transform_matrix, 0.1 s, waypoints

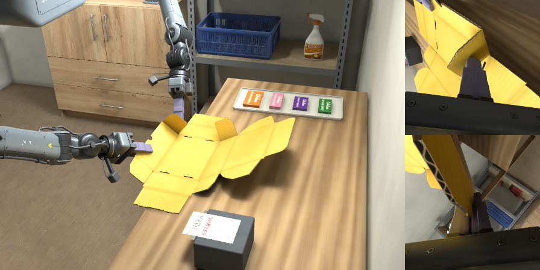R 290 -10 38, 51 74 -44, -66 1 -75, 7. L 332 161 61, 21 -70 -68, -1 69 -72, 0. Base. Camera 806 -1051 784, -26 81 -52, 95 30 -2
right matrix: 0.550 -0.663 0.508 0.290 -0.673 0.008 0.740 -0.010 -0.495 -0.749 -0.441 0.038; gripper: 0.007
left matrix: -0.977 -0.012 0.212 0.332 -0.161 0.693 -0.703 0.161 -0.138 -0.721 -0.679 0.061; gripper: 0.000
base: 0.000 0.000 0.000

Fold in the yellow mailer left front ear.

right matrix: 0.554 -0.670 0.495 0.290 -0.670 -0.006 0.742 -0.010 -0.494 -0.742 -0.452 0.037; gripper: 0.000
left matrix: -0.983 -0.008 0.183 0.330 -0.137 0.692 -0.708 0.142 -0.121 -0.721 -0.682 0.060
